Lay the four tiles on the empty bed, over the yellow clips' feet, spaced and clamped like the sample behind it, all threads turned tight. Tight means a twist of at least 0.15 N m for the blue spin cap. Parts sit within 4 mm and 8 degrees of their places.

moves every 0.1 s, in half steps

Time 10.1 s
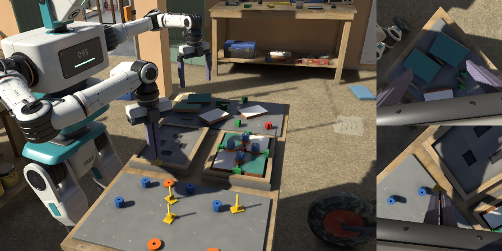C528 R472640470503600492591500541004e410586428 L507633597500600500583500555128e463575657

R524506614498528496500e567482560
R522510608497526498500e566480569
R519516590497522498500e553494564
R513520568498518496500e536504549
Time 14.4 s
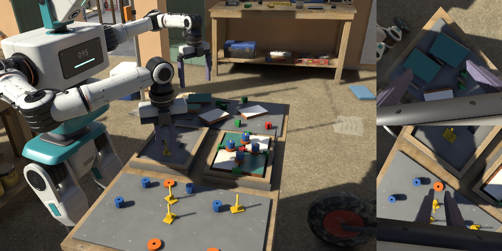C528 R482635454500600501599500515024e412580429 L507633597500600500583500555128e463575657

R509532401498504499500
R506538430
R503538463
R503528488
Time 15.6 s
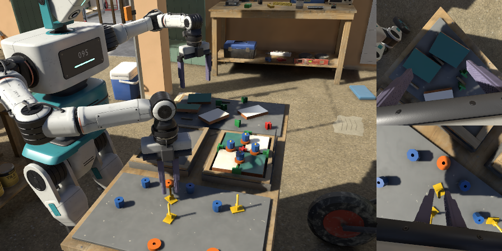C528 R483652437500600500599500513024e409587427 L507633597500600500583500555128e463575657

R500510500
hold
hold
R500500500500500500476
hold
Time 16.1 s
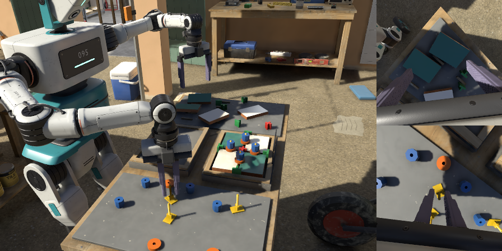C528 R483653437500600500599500513024e409587427 L507633597500600500583500555128e463575657

hold
hold
hold
hold
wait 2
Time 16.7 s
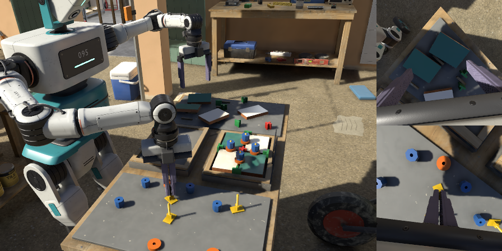C528 R483653438500600500599500513004e409587427 L507633597500600500583500555128e463575657

R500482507499502502500
R502464520499508502500
R508456549497522501500
R512462579496534502500
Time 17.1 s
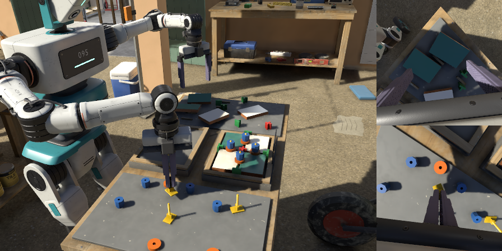C528 R484647443499600499600501505004e411585429 L507633597500600500583500555128e463575657

R515470601496542502500
R514478610495546504500
R515484613495548504500
R515492613495548504500
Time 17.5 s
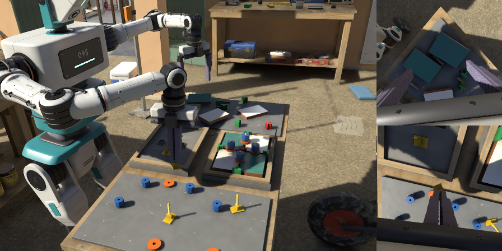C528 R487642466496600496596503472004e422582439 L507633597500600500583500555128e463575657

R515498613496548502500
R515500613498548503500
R515506609498548503500
R515510601498544503500
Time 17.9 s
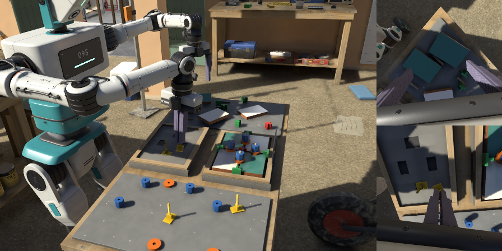C528 R490641488491600496582505443004e432582456 L507633597500600500583500555128e463575657

R512516583498534503500
R509520561499526502500
R504524533500516500500
R502522513
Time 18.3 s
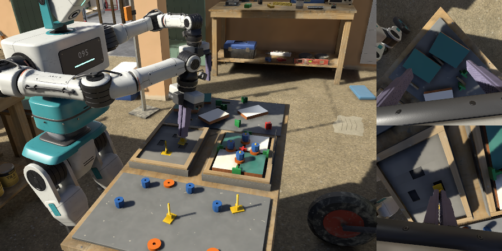C528 R492646505488599496565505424004e436584469 L507633597500600500583500555128e463575657

R502514501
hold
hold
hold
R500502500
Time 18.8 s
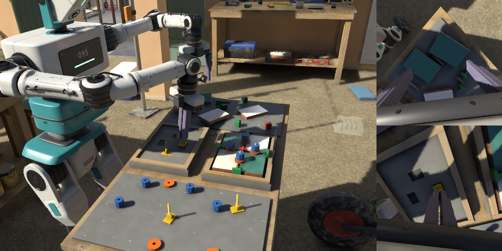C528 R493648505488599497565505424004e436585469 L507633597500600500583500555128e463575657

R500504500
R500506500
hold
R502504501
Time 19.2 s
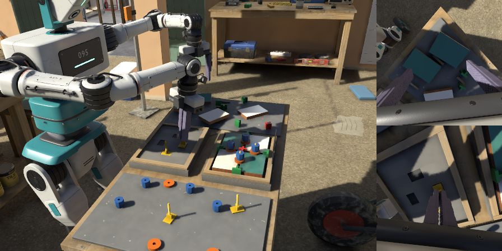C528 R493649505488599497565505424004e436585469 L507633597500600500583500555128e463575657

R502504501
R500504500501500494500
R497504501503500488500
R495506497505500484500
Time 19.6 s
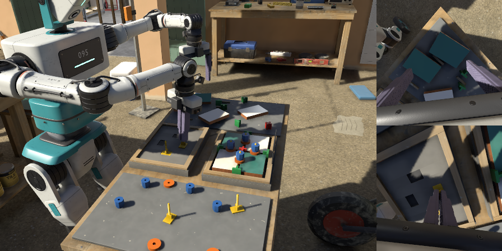C528 R492650505494600498565502424004e435586465 L507633597500600500583500555128e463575657

R495506497505500484500
hold
hold
R499500502
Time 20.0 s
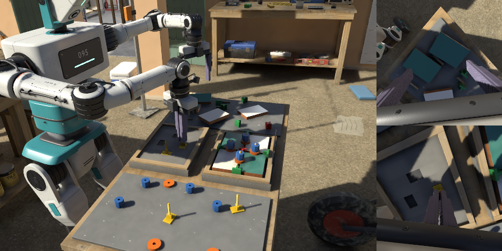C528 R492650505500600500565500424004e433588459 L507633597500600500583500555128e463575657

hold
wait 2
R500500500500500500514
hold
hold
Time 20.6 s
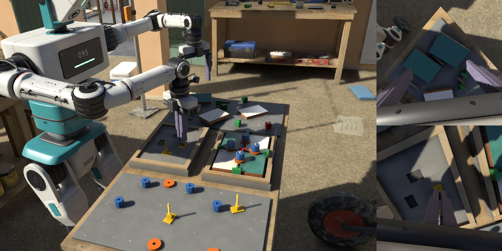C528 R492650505500600499565500424010e433588459 L507633597500600500583500555128e463575657

hold
hold
hold
R500486500
R500460500
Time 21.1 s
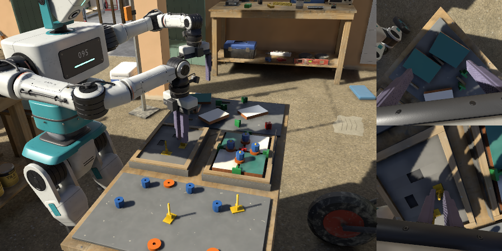C528 R492649505500600499565500424018e433587459 L507633597500600500583500555128e463575657

R498440487
R495434465500502500500
R494440431500506500506
R491452400502508501500
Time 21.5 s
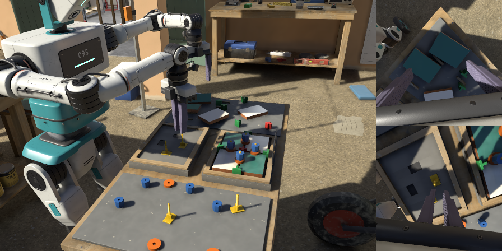C528 R491636497500600499564499423018e431580454 L507633597500600500583500555128e463575657

R489466380502508501500e461494433
R486478374500508500500
R486488374499508502500
R486494374499508502500
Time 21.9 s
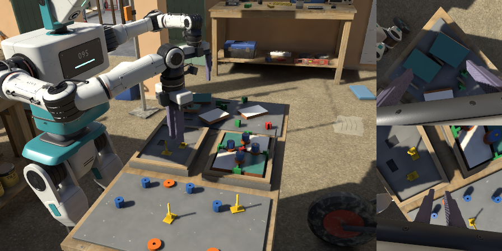C528 R488630470500600500559500419024e422579439 L507633597500600500583500555128e463575657

R487500372500508500500
R488506370500510500500
R487514372499510502500
R488522375497508501500
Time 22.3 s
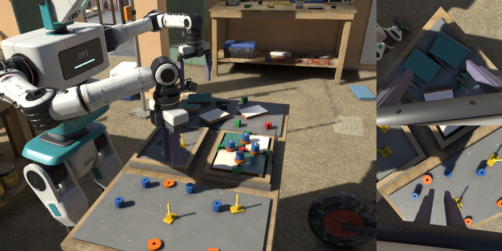C528 R485631442499600501553501415024e413579430 L507633597500600500583500555128e463575657

R489532385498508499500
R489544401498508499500
R491550432
R497546466
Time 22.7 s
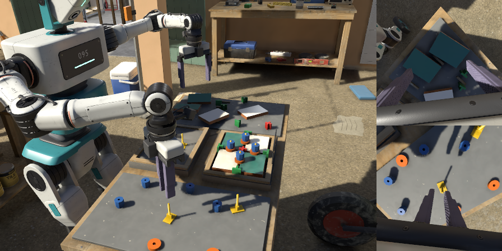C528 R483640420500600501549501413024e409582427 L507633597500600500583500555128e463575657

R502530489
R501514498
hold
hold
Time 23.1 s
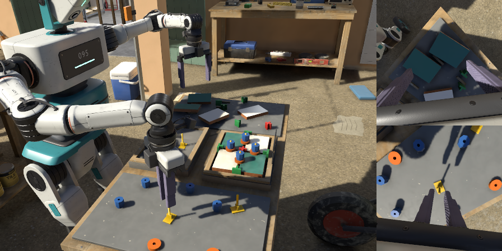C528 R483644419500600500549500413024e409584427 L507633597500600500583500555128e463575657

hold
R500520500
R500538500
R500538500
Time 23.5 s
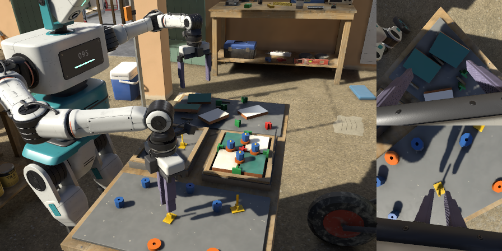C528 R483650419500600500549500413024e409586427 L507633597500600500583500555128e463575657

R501526498
R500516500
R500510500
hold
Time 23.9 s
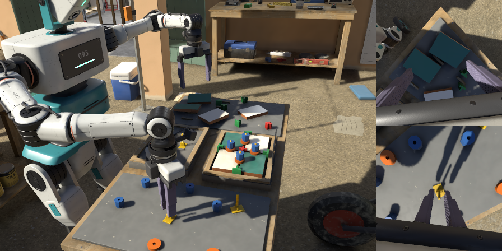C528 R483653419500600500549500413024e409587427 L507633597500600500583500555128e463575657

R500502500
R502500501500500500476
R500500500
hold
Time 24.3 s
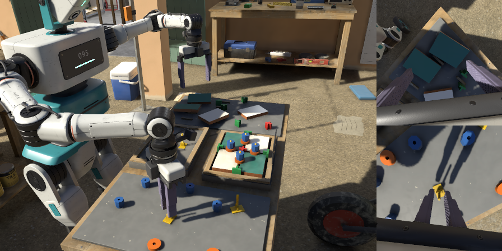C528 R483653419500600500549500413019e409588427 L507633597500600500583500555128e463575657

hold
hold
hold
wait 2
R500472504
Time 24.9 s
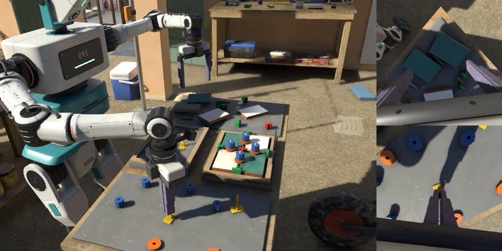C528 R483653419500600500549500413004e409588427 L507633597500600500583500555128e463575657

R500444516500498500500
R496428546501496503500
R491426576500496504500
R489436598500494504500
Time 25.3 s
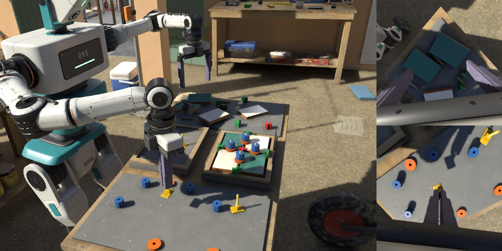C528 R482637431499600499551500414004e409582427 L507633597500600500583500555128e463575657

R486450610501494505500
R486464619501494505500e522476518 Le499500502
R487474622500494504500e525462521
R487484622499492506500e529466529
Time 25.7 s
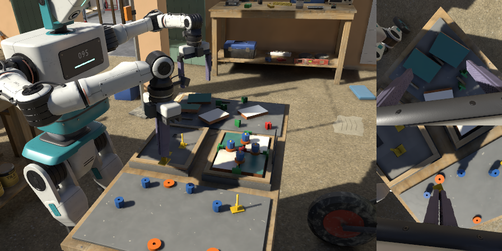C528 R479630457495600498556501417004e413576430 L507633597500600500583500555128e463575657

R487490622500492507500e538478538
R488496623501494505500e539474544
R487504622501494505500e541476549
R486510624501492505500
